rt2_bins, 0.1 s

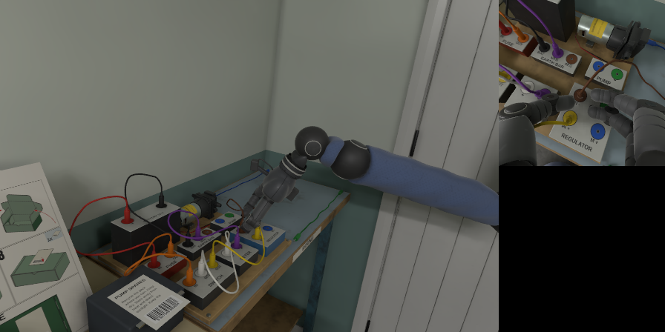R 837 -201 887, 50 -2 -87, -3 -100 0, 21, tips 0 -22 159, 15 23 161, -15 21 160. Base. Camera 742 553 1304, 13 -94 -33, -98 -16 8

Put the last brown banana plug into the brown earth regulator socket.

0 124 125 137 127 129 129 220 128 128 128 128 128 128 128 128 128 128 128 128
